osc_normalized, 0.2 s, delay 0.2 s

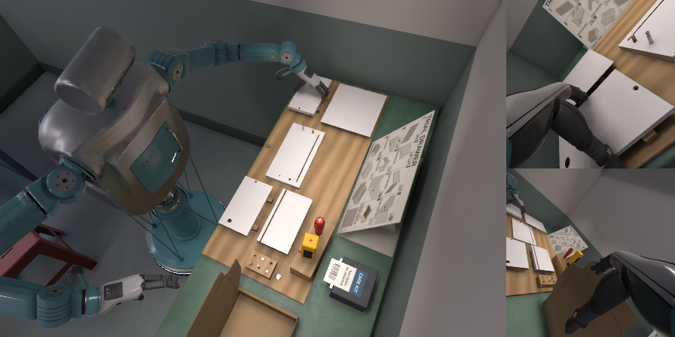R 416 -357 308, 32 28 -91, 68 59 42, 96, tips 15 -12 123, 21 106 124, 4 106 125. L 440 623 41, 0 10 -99, -100 0 0, 96, tips 19 20 120, 21 -105 122, 3 -106 124. Base. Camera 800 -371 1172, -32 42 -85, 89 45 -11

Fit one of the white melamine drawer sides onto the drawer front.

[0.000, 0.000, 0.000, 0.000, 0.000, 0.000, -1.00, 0.000, 0.000, 0.000, 0.000, 0.000, 0.000, 0.000, 0.000, 0.000, 0.002, -0.002, 0.126, 0.000, 0.000, 0.000, -1.00, 0.000, 0.000, 0.000, 0.000, 0.000, 0.000, 0.000, 0.000, 0.000, 0.000, 0.000, 0.000]
